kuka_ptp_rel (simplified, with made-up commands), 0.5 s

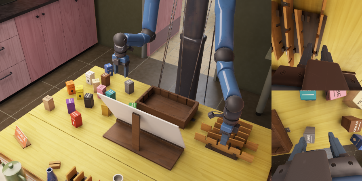R joints 1 2 112 0 -114 -1, 435 -220 149, 1 0 -100, 0 -100 0, 62. L joints 28 34 53 0 -87 61, 564 477 82, 0 0 -100, 100 0 0, 28. Torso joints 824. Base. Camera 1581 624 1074, -67 -43 -60, -54 84 0

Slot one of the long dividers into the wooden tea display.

R: PTP_REL {A1 0.05, A2 -0.07, A3 0.09, A4 0.02, A5 0.00, A6 -0.05}
L: PTP_REL {A1 -0.02, A2 1.83, A3 -9.50, A4 0.00, A5 7.71, A6 0.02}
